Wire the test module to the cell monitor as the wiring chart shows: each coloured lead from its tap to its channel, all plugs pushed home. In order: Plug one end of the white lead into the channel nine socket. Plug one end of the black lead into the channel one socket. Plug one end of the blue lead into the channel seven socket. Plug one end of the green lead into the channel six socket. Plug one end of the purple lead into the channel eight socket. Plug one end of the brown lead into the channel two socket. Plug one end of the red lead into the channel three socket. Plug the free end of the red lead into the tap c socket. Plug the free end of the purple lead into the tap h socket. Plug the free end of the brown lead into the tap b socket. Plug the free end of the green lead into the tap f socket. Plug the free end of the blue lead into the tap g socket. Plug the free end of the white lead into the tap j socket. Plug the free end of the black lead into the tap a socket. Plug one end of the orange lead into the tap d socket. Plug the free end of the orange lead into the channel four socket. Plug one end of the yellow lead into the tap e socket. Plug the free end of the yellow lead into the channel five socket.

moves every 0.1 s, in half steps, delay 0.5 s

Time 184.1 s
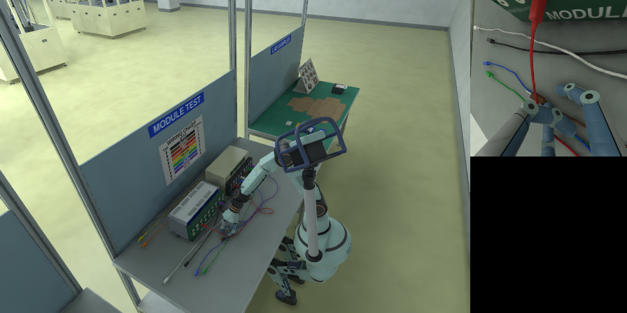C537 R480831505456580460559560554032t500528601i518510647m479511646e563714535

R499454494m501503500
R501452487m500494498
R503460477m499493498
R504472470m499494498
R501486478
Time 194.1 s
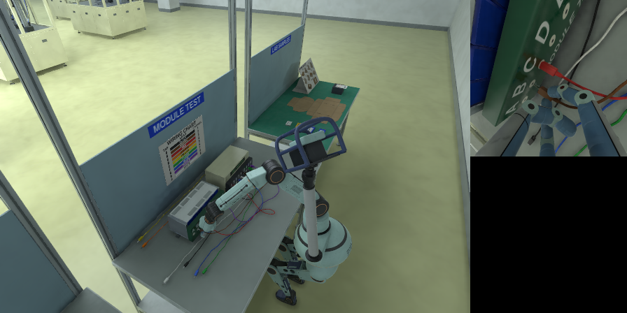C537 R454821501467592522576539449017t500528601i511501643m489502643e547726516

hold
R495500502
R490500507502500499500
R488500507
R488500507
R488498507
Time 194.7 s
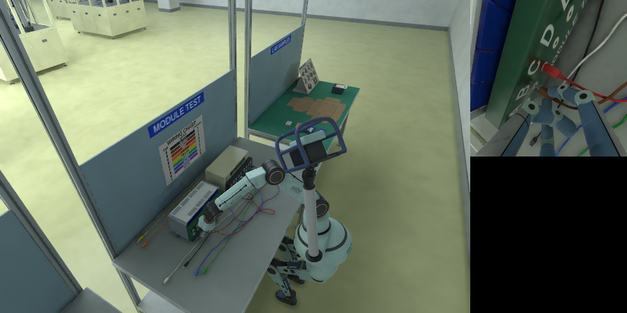C537 R453821502467592522576539449018t500528600i511501643m489503643e546727516

R486498508
R484500509
R484500509
hold
hold
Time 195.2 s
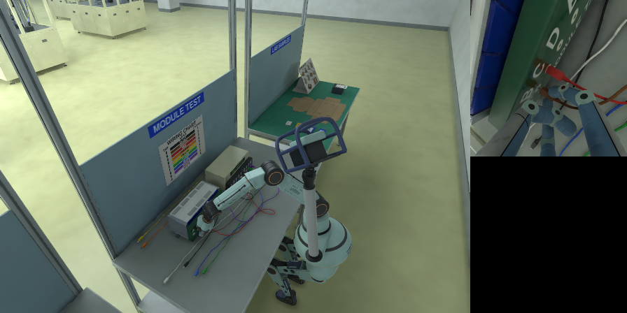C537 R451820503468592522577539449018t500528601i512502643m490505644e545728516

R500504500t500499500
R505506498t500498498
R505506498t500499500
R502502499t500501503i481497490m519495490
Rt500501503m519497490
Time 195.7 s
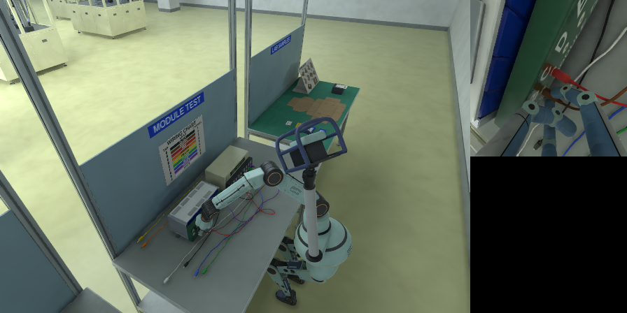C537 R449820504468592522577539449020t500528600i512506644m490508644e544729516

Rt500500499
Ri500502498m501501498
Rt500500499i508505499m492504499
Rm492505499
Ri508505498m492505498
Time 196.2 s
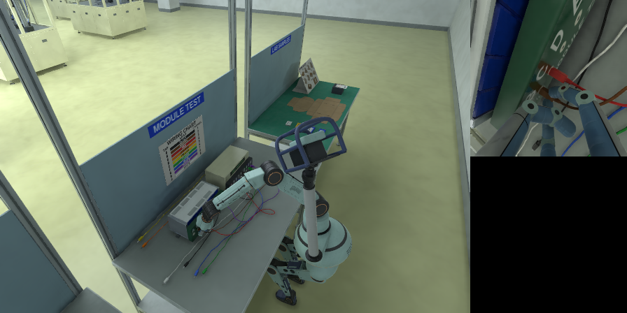C537 R450821504468592522576539449018t500527601i511503643m489505644e545729516

Rt500500501i502503502m497502502
Rt500500502i497501503m502500503
Ri494499502m505498502
Ri496499502m504499502
Ri498500502
hold
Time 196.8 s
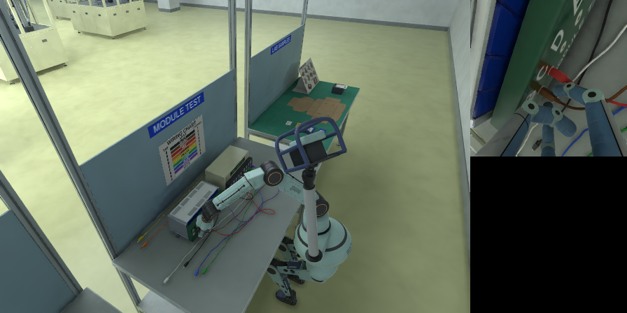C537 R450821504468592522576539449029t500528600i519507642m482509642e545729516

hold
R506480489
R514464477501498502500
R515470469506486508500
R512490468511476515500
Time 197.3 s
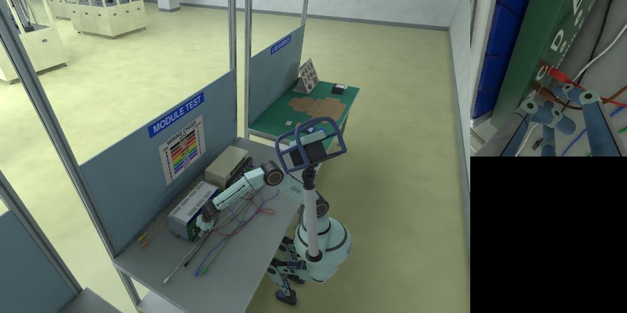C537 R450821503468592522576539449026t500528602i515508646m485509646e545729516

R511500465511470519500
R510504467508468518500
R510504467507466516500
R510506467506464515500
R509506466505464515500
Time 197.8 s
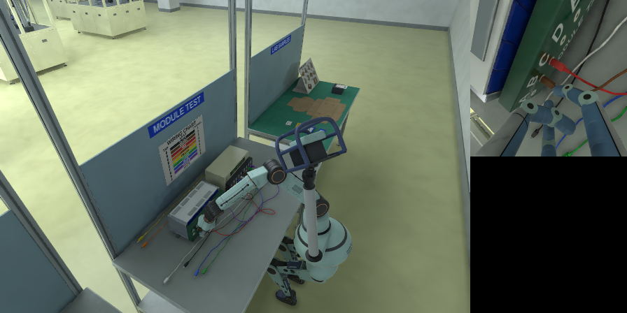C537 R452815499462590523578544456026t500528602i515509646m485509646e548725516

R510506467502464514500
R508506468499464512500
R508506468498464510500
R509508466497462508500
R509508466496462506500
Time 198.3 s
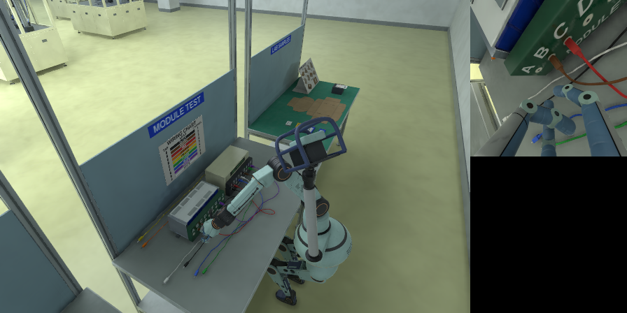C537 R454816489442580514579559484026t500528602i515509646m485509646e554720515

R507506466495462504500
R507506466495462502500
R505504467495462502500
R504504465496462500500
R504506465497462499500
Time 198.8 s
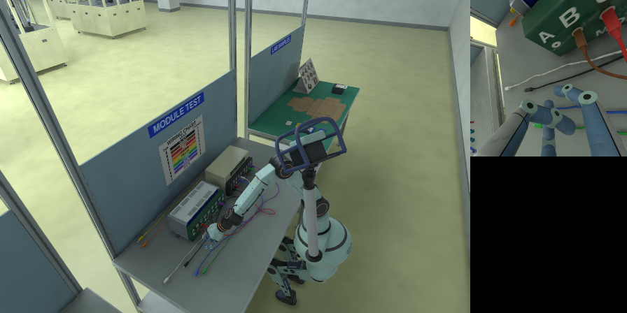C537 R456818479433574492573567510026t500528602i515509646m485509646e557718517

R504506465498462496500
R504506463502460495500
R504506465504460494500
R504506465507462495500
R502506464508464494500
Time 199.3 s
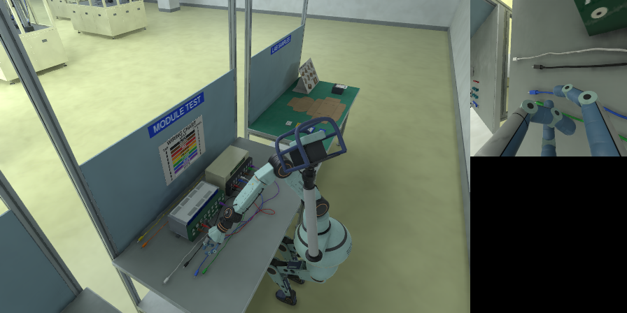C537 R458819469439572467564569532026t500528602i515509646m485509646e556719519

R503512462508466494500
R504520465509474496500
R503528477505484498500
R501532488502494499500
R500524496
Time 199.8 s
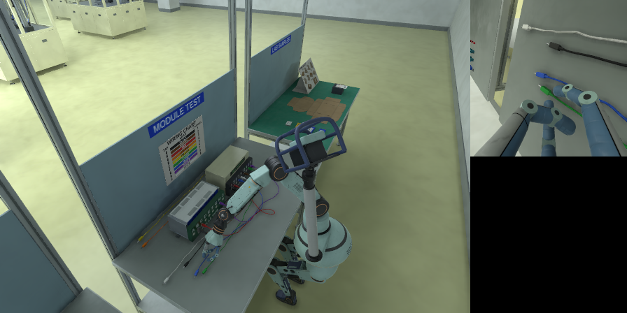C537 R460821459458576451551565556026t500528602i515509646m485509646e551722518

hold
hold
hold
R499502498500502500500
R499506494500504500500
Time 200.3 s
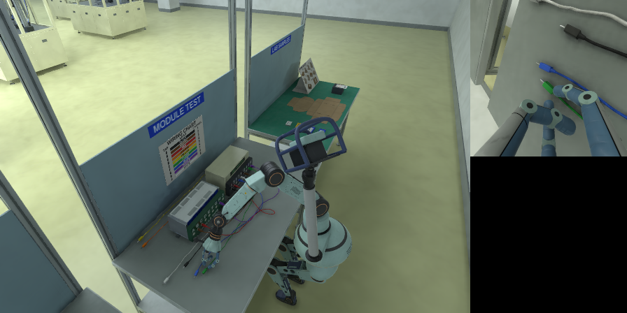C537 R461828453468580449543560568026t500528602i515509646m485509646e545728514

R494512487500504500500
R488516483
R491514489
R498510496
R500504500
Ri500501501m500500501
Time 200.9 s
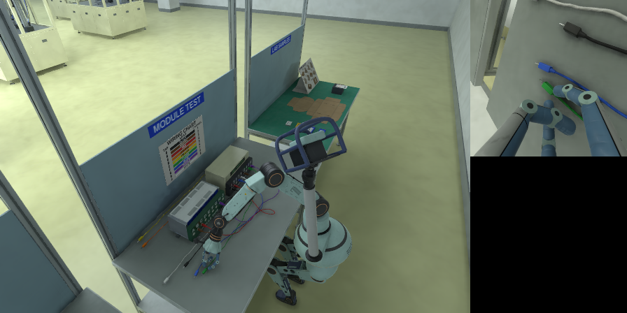C537 R461829452467580450544560567026t500528602i515509646m485509646e545729514

hold
Ri500502502m500501502
Ri491496500m509496500
Ri483491490m517491490
Ri485493490m515493490
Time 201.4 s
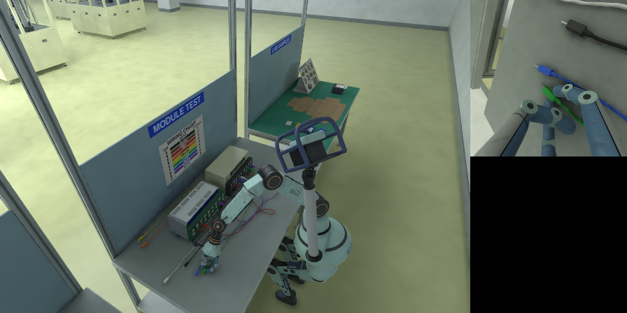C537 R459832450467580450544560566025t500528602i515508646m485508646e543731512

Ri486497491m514497491
Ri487501494m513501494
hold
Rt500500498
hold
hold
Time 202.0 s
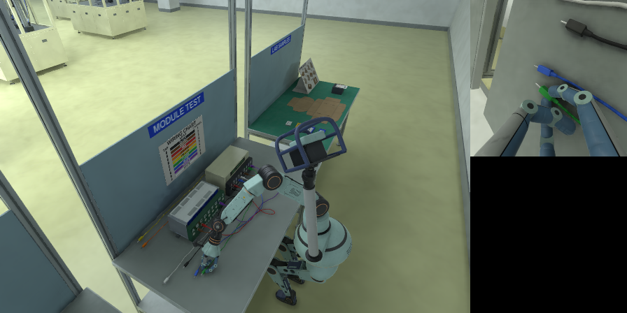C537 R459832450467580450545560566018t500528602i511502644m489502645e543731512

hold
Ri488496495m511497496
Rt500500501i482494489m518494489
Rt500500502
hold
Ri483498490m518498490
Ri483499491
